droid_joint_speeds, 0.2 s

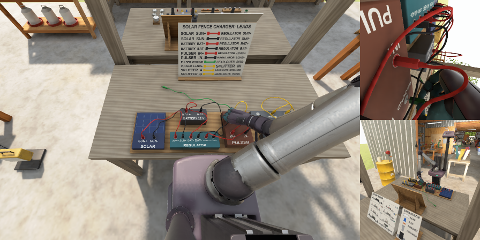R joints 63 50 15 123 -104 -51 -54, 421 -120 937, 79 0 -61, 0 100 0, 0, tips 14 35 107, 18 56 110, 6 44 63, -10 43 56, -22 42 51. Torso joints 775. Base. Head 0 62. Camera 7 153 1642, 47 0 -88, 0 -100 0

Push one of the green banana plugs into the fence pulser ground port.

[-0.03, 0.06, 0.02, -0.06, 0.03, 0.03, 0.00, 1.00, 0.000, 0.000, 0.000, 0.000, 0.000, 0.000, 0.000, 0.000, 0.000, 0.000, 0.000, 0.000, 0.000, 0.000, 0.000, 0.000, 0.000, 0.000, 0.00, 0.00, 0.00]
